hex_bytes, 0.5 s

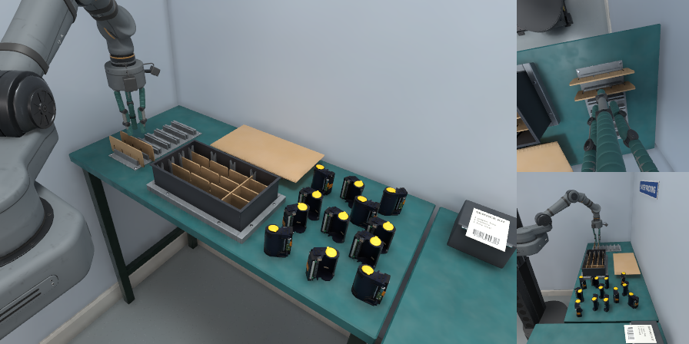R -353 516 930, 0 100 0, -100 0 6, 28. Base. Camera 613, 2 58 81, 100 -4 0

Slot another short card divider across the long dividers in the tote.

7D38468308147F786BC77800800800
